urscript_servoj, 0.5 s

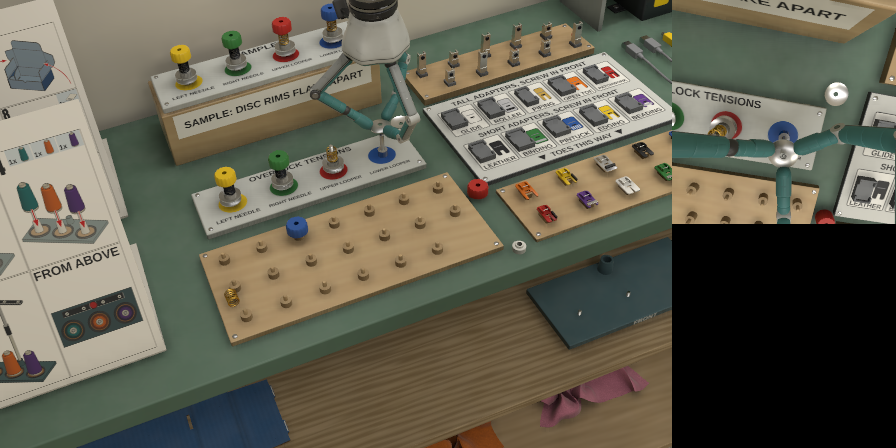R joints 41 120 -85 85 -58 54 -32, 172 -742 30, 0 -1 -100, -98 20 0, 22, tips 0 -17 166, 15 8 167, -16 9 167. Torso joints 350. Base. Camera 368 112 732, -10 -71 -70, -97 22 -9
servoj([0.7236, 2.0917, -1.4852, 1.4830, -1.0171, 0.9437, -0.5623])
rq_move(223)
set_thumb([0.000, -0.017, 0.166])
set_index([0.015, 0.008, 0.167])
set_middle([-0.016, 0.009, 0.167])
set_torso([0.350])
set_base([0.000, 0.000, 0.0000])

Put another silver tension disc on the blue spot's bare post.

servoj([0.7258, 2.0770, -1.5078, 1.4809, -1.0172, 0.9198, -0.5628])
rq_move(245)
set_thumb([0.000, -0.015, 0.165])
set_index([0.012, 0.007, 0.165])
set_middle([-0.012, 0.006, 0.165])
set_base([0.000, 0.000, 0.0002])
